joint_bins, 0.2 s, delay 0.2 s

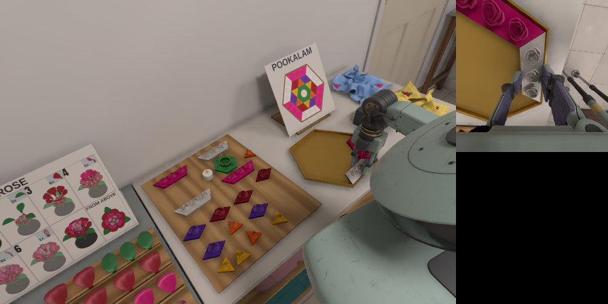R joints 110 109 -75 117 -67 94 84, 499 -296 38, 0 0 -100, -96 -29 0, 36. Torso joints 462. Base. Camera 66 314 761, 69 -23 -68, -41 -90 -12

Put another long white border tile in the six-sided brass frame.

127 133 134 122 135 133 127 77 128 128 128 128
